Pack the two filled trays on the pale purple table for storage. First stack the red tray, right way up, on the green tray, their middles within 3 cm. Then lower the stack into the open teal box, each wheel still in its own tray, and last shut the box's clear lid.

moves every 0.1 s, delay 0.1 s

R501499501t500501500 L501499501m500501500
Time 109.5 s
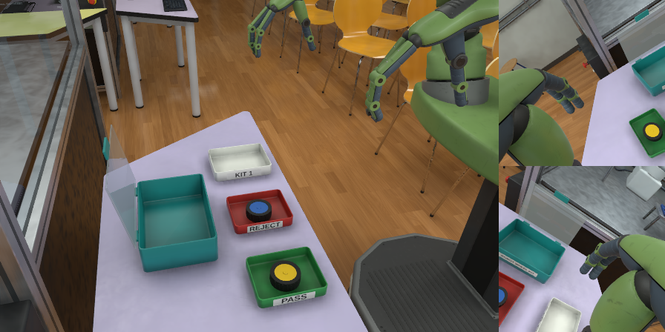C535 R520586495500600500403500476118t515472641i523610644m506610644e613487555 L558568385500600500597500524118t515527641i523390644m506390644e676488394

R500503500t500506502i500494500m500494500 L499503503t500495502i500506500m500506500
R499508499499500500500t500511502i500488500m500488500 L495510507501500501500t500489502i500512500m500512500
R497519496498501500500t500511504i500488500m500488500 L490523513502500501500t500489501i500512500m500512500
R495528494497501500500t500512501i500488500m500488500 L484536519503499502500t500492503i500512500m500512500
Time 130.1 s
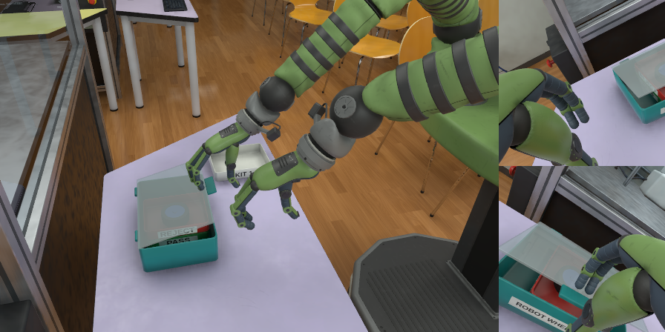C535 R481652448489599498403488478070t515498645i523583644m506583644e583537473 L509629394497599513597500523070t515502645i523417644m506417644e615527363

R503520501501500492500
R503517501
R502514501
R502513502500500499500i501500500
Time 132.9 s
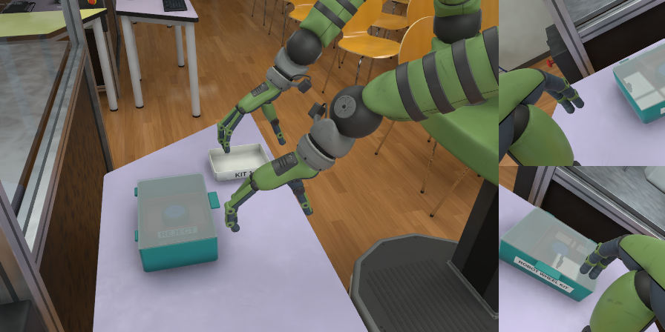C535 R502634466498600500403498478118t515472641i523610644m506611644e591510492 L509629394497599513597500523118t515528641i523390644m506390644e615527363

R501499501
hold
R501500500 L501499500
hold
R501500500
L501499501
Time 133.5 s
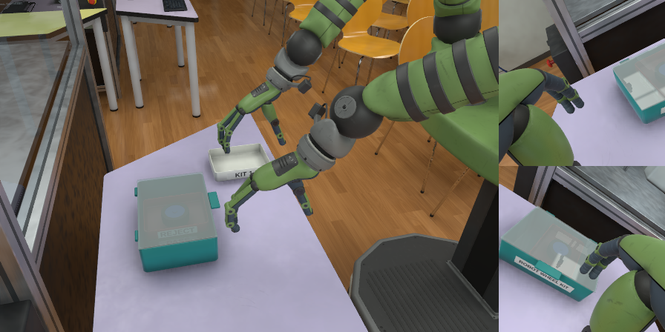C535 R502634466498600500403498478118t515472641i523610644m506611644e591510492 L509629394497599513597500523118t515528641i523390644m506390644e615527363

hold
hold
hold
hold
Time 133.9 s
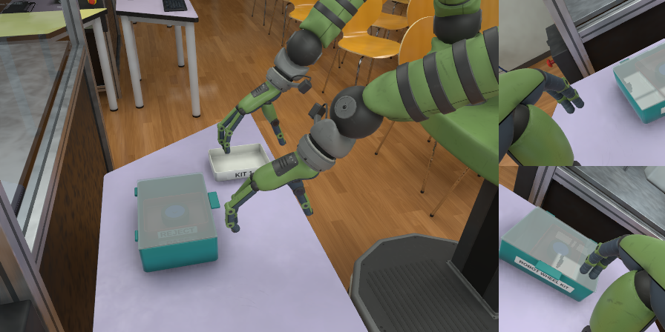C535 R502634466498600500403498478118t515472641i523610644m506611644e591510492 L509629394497599513597500523118t515528641i523390644m506390644e615527363

hold
hold
hold
hold
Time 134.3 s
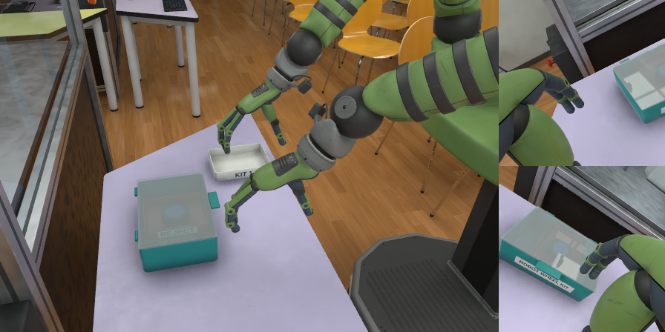C535 R502634466498600500403498478118t515472641i523610644m506611644e591510492 L509629394497599513597500523118t515528641i523390644m506390644e615527363

done
